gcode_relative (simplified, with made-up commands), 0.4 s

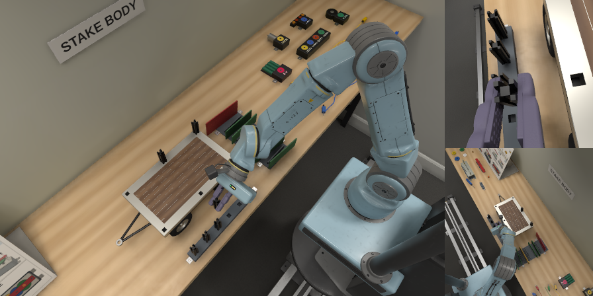R 377 399 961, -1 82 -57, 100 0 -1, 14. Base. Camera 146 596 1740, 36 -37 -86, -74 -67 -2

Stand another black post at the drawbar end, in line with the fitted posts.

G91 G1 X57.1 Y45.9 Z54.8 A-0.1 B-0.1 C-0.4 S0.0
